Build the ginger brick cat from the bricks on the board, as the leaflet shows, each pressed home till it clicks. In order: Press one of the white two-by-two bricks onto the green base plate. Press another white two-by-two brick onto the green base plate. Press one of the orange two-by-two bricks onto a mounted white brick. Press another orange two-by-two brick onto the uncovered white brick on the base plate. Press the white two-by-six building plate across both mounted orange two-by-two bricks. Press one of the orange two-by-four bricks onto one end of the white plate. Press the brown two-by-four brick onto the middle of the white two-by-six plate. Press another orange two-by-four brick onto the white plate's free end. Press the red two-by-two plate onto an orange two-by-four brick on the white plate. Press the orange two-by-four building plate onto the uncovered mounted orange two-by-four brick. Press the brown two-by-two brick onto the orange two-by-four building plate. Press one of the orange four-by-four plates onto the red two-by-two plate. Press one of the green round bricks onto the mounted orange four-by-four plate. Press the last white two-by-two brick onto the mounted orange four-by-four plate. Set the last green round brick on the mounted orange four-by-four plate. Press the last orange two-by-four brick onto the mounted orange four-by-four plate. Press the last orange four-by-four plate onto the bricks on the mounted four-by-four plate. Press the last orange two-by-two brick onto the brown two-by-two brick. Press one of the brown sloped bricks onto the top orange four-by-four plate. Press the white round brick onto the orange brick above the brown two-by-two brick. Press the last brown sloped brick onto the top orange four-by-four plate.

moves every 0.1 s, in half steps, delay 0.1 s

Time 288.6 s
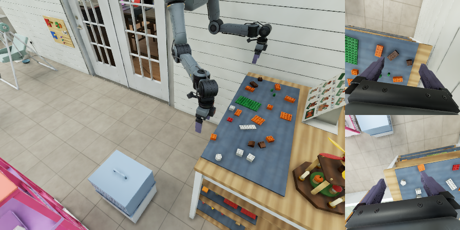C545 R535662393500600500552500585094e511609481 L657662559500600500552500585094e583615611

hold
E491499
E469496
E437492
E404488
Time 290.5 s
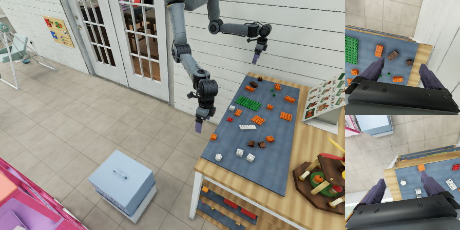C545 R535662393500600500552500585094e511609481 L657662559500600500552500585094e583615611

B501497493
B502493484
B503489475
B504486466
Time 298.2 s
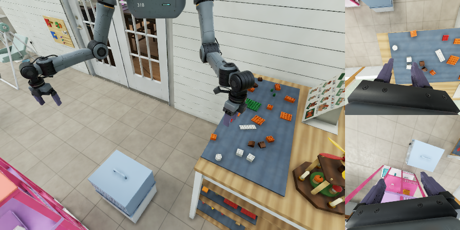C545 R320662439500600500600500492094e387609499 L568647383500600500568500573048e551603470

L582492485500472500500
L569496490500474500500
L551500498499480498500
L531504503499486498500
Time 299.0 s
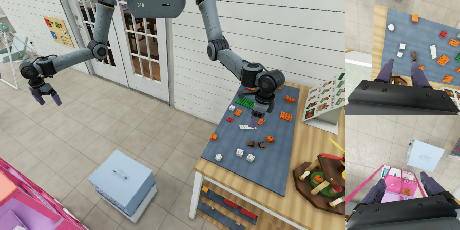C545 R320662439500600500600500492094e387609499 L588646381500600500547500588048e557598465

hold
R500506500 L500504500
R500516500e500516500 L500514500e501516502
R500526500e500530500 L500528500e501530502
R501534502e500538500 L501536502e500540500
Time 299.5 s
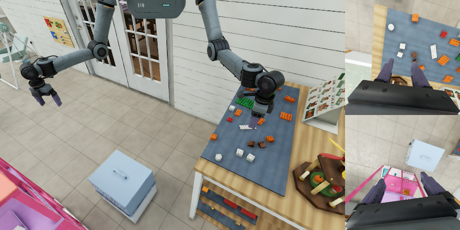C545 R320665439500600500600500492094e387612499 L588649381500600500547500588048e557601465

R500542500e500540500 L500542500e500540500
R500552500e500542500 L500552500e498542501
R500550500e500540500 L500550500e497542499
R500542500e500540500 L500542500e500540500
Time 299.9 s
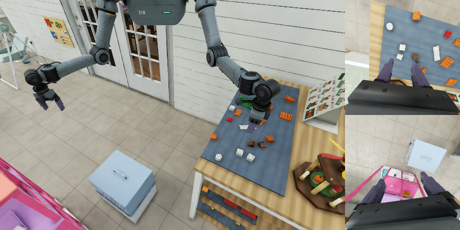C545 R320675439500600500600500492094e387621499 L588659381500600500548500588048e557610465

R500540500e500540500 L499538498e500540500
R500540500e500540500 L500540500e500540500
R502538499e500540500 L501538502e500540500
R500540500e500540500 L500540500e500540500
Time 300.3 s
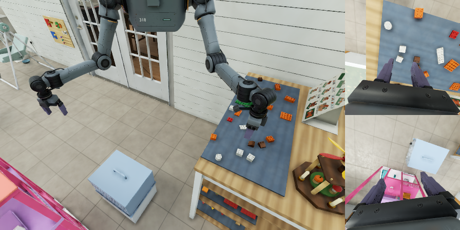C545 R320684439500600500600500492094e387630499 L588668381500600500548500588048e557619465

R500540500e500540500 L500538500e500540500
R500540500e500540500 L500540500e500540500
R500538500e500540500 L500538500e500540500
R500538500e500540500 L500540500e500540500
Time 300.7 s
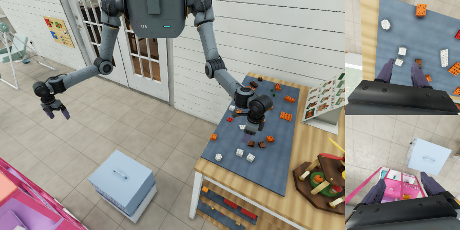C545 R320693439500600500600500492094e387639499 L588677381500600500548500588048e557628465

R500540500e500540500 L500540500e500540500
R500540500e500540500 L500540500e500540500
R500538500e500540500 L500538500e500540500
R500538500e500540500 L500538500e500540500
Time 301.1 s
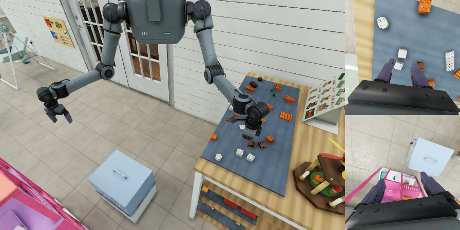C545 R320702439500600500600500492094e387647499 L588686381500600500548500588048e557637465

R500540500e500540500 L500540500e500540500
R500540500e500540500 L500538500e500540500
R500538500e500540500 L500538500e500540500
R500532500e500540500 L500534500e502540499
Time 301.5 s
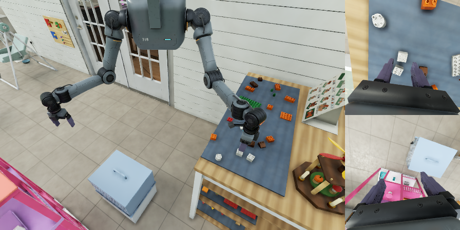C545 R320711439500600500600500492094e387656499 L588694381500600500548500588048e557646465

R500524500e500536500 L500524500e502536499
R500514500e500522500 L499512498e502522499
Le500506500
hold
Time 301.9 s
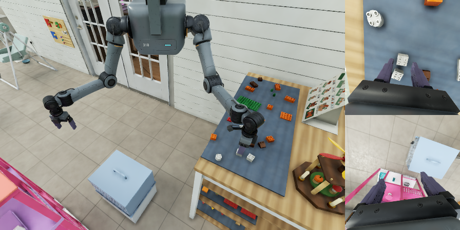C545 R320715439500600500600500492094e387661499 L588699381500600500548500588048e557651465

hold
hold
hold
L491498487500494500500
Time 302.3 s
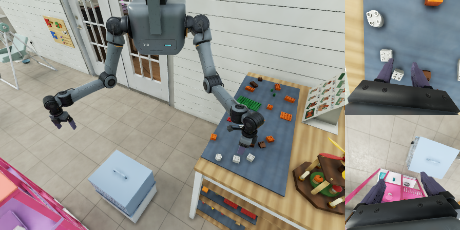C545 R320715439500600500600500492094e387661499 L588699381500600500548500588048e557650465

L480496471500488500500
L477500468500486500500
L482504475500488500500
L491504488500492500500
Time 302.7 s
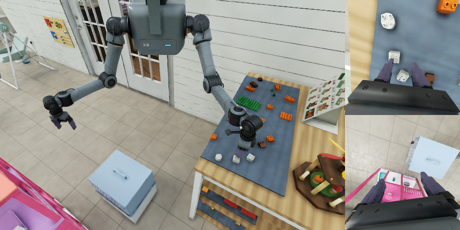C545 R320715438500600500600500492094e387661499 L584699375500600500539500592048e555647459

L499502496
hold
hold
L495506491500498500500
L490512485500496500500
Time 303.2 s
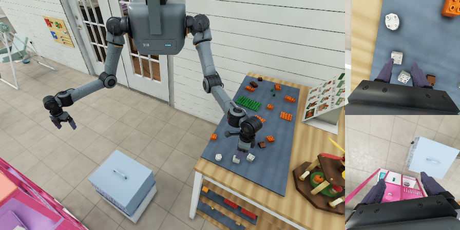C545 R320715439500600500600500492094e387661499 L584699374500600500538500593048e555646458

L486512482500496500500
L489516483499496498500
L494524490
L497530497
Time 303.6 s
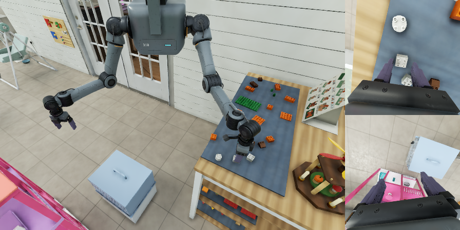C545 R320715439500600500600500492094e387661499 L581702370501600500535500594048e553643455

L500526500
L500514500
L500504500
hold
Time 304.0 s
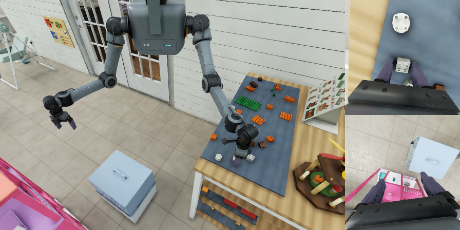C545 R320715439500600500600500492094e387661499 L581707370501600500535500594048e553643455

hold
L502500499500500500460
L502500499500500500460
L500500500500498500460
hold
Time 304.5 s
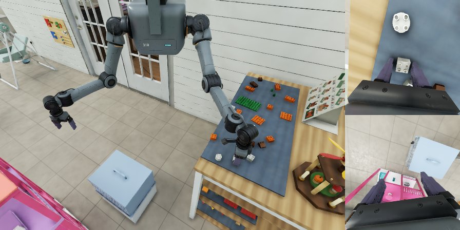C545 R320715439500600500600500492094e387661499 L581707370501600500535500594047e553643455

L500502500500500500460
hold
L501498502
L504488509498494501500
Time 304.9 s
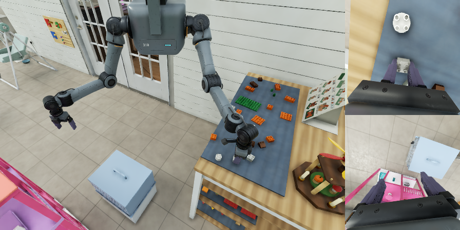C545 R320715439500600500600500492094e387661499 L581707370501600500534500594031e553643455

L509476522498486501500
L519476549500478500500
L527478571503474501500
L535484590503474501500
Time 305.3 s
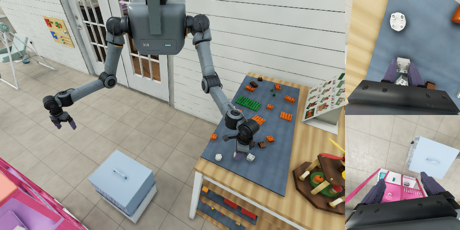C545 R320715438500600500600500492094e387661499 L584702378500600499522501597031e555651464

L537488597500474500500
L537492602500474500500
L537494602503474501500
L539494601503474501500
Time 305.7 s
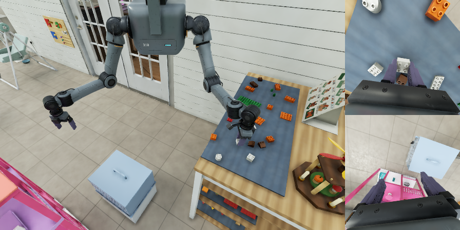C545 R320715439500600500600500492094e387661499 L592700399500600499503501600031e561660482

L538496599502472499500
L539498601502472499500
L539500601500474500500
L538500599500474500500
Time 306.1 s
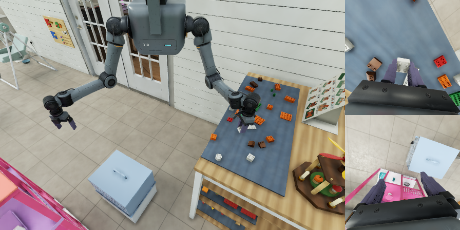C545 R320715439500600500600500492094e387661499 L600699421500600499482501598031e566664501

L536500600503474501500
L538500599503474501500
L538502599500474500500
L538504599500474500500
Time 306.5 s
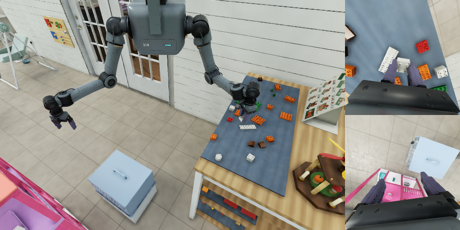C545 R320715439500600500600500492094e387661499 L609699443500600499463500593031e566666517

L536504600502474499500
L538504599502474499500
L538504599500474500500
L537506597500474500500
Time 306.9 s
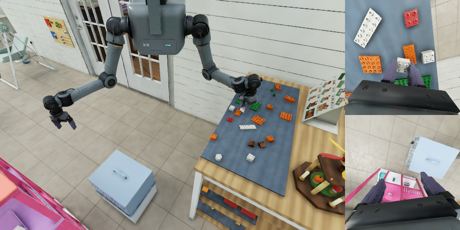C545 R320715439500600500600500492094e387661499 L617699465500600499445501583031e563666529

L535508596502474499500
L533508586502474499500
L528508573500474500500
L520508552500480500500
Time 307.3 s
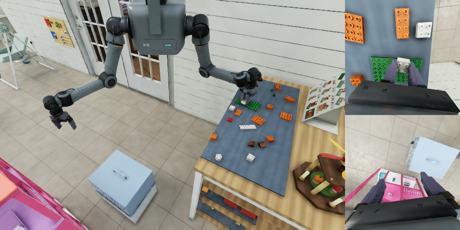C545 R320715439500600500600500492094e387661499 L625701485500600499429500571031e559666535

L513508534502486499500
L506504517
hold
hold
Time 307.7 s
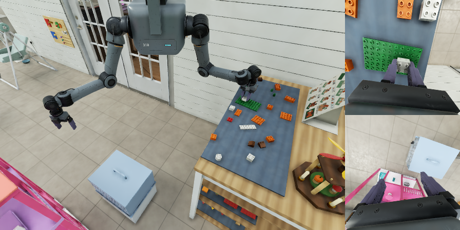C545 R320715439500600500600500492094e387661499 L627702492500600500423500564031e558666537

hold
hold
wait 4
L502508499
L502516499500502500500
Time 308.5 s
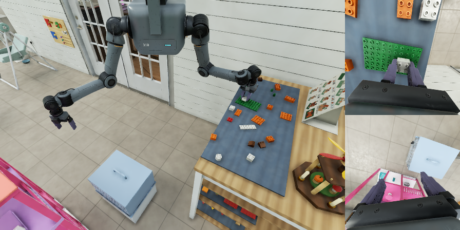C545 R320715439500600500600500492094e387661499 L627703492500600500424500564031e558666536

L500514500
L501510502
hold
L502504499
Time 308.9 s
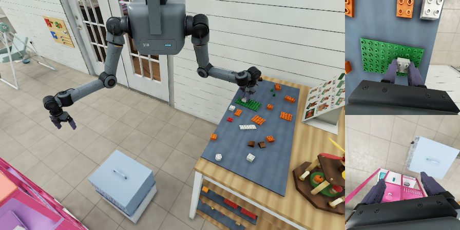C545 R320715439500600500600500492094e387661499 L627705491500600500424500565031e557666535

L503504501
L501504502
L497504503
hold
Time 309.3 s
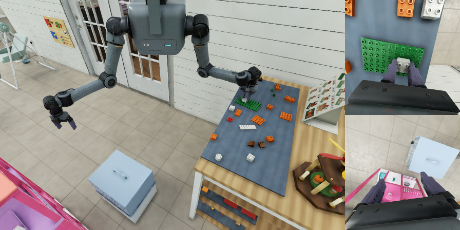C545 R320715439500600500600500492094e387661499 L628704492501600500424500565031e557666535

L494504502
L496504500
hold
L497506497
